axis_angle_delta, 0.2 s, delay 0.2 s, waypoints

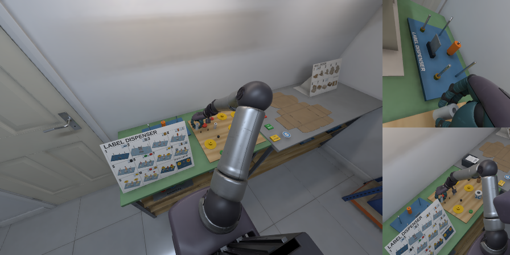R 566 -143 86, 0 -1 -100, 66 75 0, 15, tips 16 31 124, 24 61 125, 7 61 125, -10 40 60, -21 40 55. Base. Camera 15 123 763, 62 -25 -75, -37 -93 0

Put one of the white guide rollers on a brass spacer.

position: 0.8 5.6 1.3; rotation: 0.01 0.02 1.00 18.8; gripper: 0.1; thumb: 0.1 0.8 -0.2; index: -0.1 -0.3 -0.1; middle: 0.0 -0.4 -0.1; ring: 0.0 0.1 -0.3; little: 0.0 0.1 -0.2
base: 0.1 0.0 0.0
